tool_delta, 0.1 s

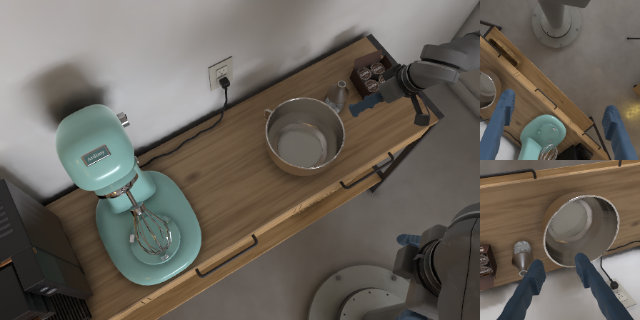R 320 962 553, -36 92 15, -80 -23 -56, 44. L 233 649 73, 0 100 0, -38 0 -93, 124. Camera 1255, 1 92 39, 100 -1 0

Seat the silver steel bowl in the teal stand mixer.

R506477547498493509500 L500500500500500500500
